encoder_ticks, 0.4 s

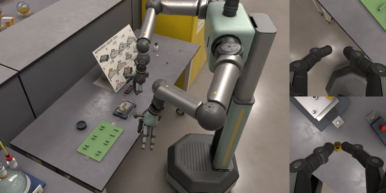R joints 92 9 -112 97 -65 -11 -123, 505 15 93, 18 5 -98, 49 -87 5, 11, tips 0 -15 145, 23 91 138, 0 13 147, -23 91 138. L joints 79 77 -96 131 -70 -38 -110, 446 375 135, 40 15 -90, 34 -94 -1, 17, tips 0 18 145, 23 -102 129, 0 -17 146, -23 -102 129. Torso joints 792. Base. Camera 368 1210 1146, 5 -74 -67, -100 -7 0
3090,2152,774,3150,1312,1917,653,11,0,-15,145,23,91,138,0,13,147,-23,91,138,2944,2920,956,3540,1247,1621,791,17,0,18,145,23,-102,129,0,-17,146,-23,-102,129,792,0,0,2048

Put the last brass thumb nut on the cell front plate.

3072,2038,768,2976,1334,1966,562,0,0,-10,144,23,91,138,0,5,144,-23,91,138,2944,2918,956,3541,1245,1621,794,18,0,19,145,23,-102,130,0,-17,146,-23,-102,129,792,0,0,2048
